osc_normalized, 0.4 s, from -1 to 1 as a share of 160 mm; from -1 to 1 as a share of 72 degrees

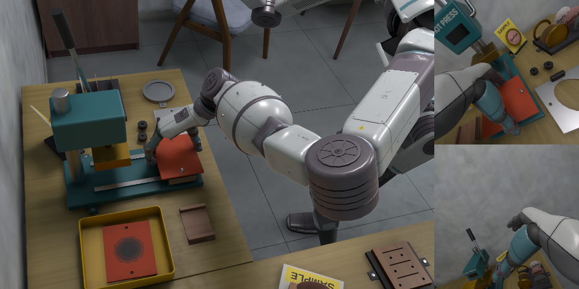R 717 -92 431, 22 89 -41, 96 -12 25, 119, tips 21 -14 152, 30 130 154, 6 130 155. L 642 237 62, -1 1 -100, -95 -30 1, 113, tips 21 10 153, 30 -124 155, 6 -123 154. Camera 621 1085 1017, -7 -68 -73, -100 1 9

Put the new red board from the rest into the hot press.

[0.000, 0.000, 0.000, 0.000, 0.000, 0.000, -1.00, 0.000, 0.000, 0.000, 0.000, 0.000, 0.000, 0.000, 0.000, 0.000, -0.004, -0.002, -0.016, 0.000, 0.000, 0.000, -0.88, 0.002, 0.100, -0.017, 0.001, -0.044, -0.011, -0.001, -0.051, -0.001]
